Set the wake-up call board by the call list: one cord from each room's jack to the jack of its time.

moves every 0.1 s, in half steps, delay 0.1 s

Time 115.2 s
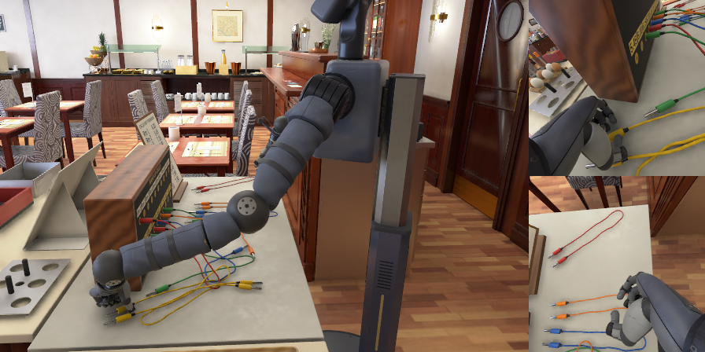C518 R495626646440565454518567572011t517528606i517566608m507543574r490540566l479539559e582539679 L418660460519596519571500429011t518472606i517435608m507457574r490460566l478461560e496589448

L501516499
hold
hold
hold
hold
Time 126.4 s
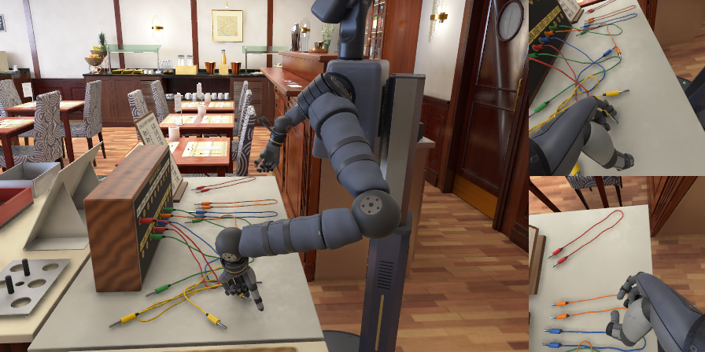C518 R495626646440565454518567572011t517528606i517566608m507543574r490540566l479539559e582539679 L499655463537593493540477411054t515500624i516407625m506457574r490460566l479461560e559580425

L506488503
L503474503i500501500
L503460503i501499500
L503452503i502498500
L503468503
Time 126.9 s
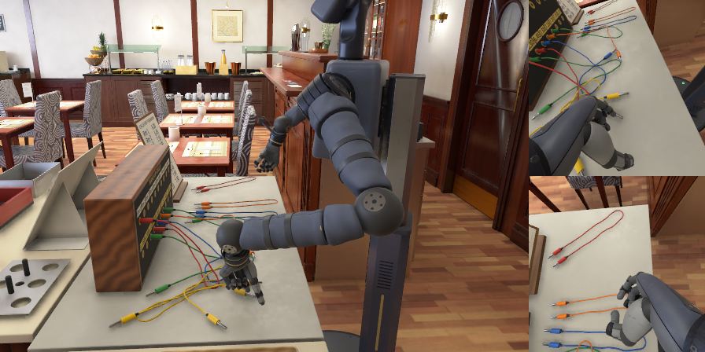C518 R495626646440565454518567572011t517528606i517566608m507543574r490540566l479539559e582539679 L499650464537593492540476411053t515500624i513408625m506457574r490460566l479461560e560577424

Li501499500
L500500500
hold
L499500501t500496500i500504499
L490502510504496499500t501492495i500512487
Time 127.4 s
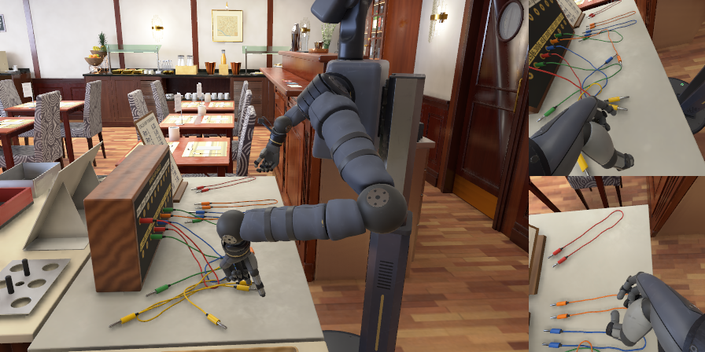C518 R495626646440565454518567572011t517528606i517566608m507543574r490540566l479539559e582539679 L499646464537592492540476411054t515500624i515407625m506457574r490460566l479461560e561576423

L479504521510492496500t501488488i501513484
L470500529516488496500t501488484i501510485
L463498536520486495500t501490487i502509493
L456496540524482493500t501488493i501510498
L453498543526480495500t501490497i501510499
